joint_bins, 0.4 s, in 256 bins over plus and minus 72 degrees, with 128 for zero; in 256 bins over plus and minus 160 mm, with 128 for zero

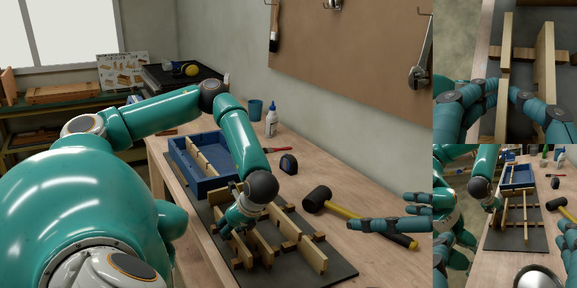R joints 63 60 -8 76 129 -106 41, 461 -241 305, -17 87 -46, 99 13 -11, 126, tips 0 -75 146, 12 74 147, -12 74 147. L joints 111 30 -97 107 -76 95 97, 337 83 59, -5 50 -87, 100 3 -4, 6, tips 0 10 145, 12 -13 146, -12 -12 146. Torso joints 477. Base. Camera 45 -535 637, 34 84 -43, 92 -38 -1

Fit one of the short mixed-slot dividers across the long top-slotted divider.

128 128 128 128 128 128 128 255 128 128 128 128 128 128 128 128 128 132 131 132 129 133 132 127 0 128 126 127 128 131 126 128 131 126 128 128 128 128
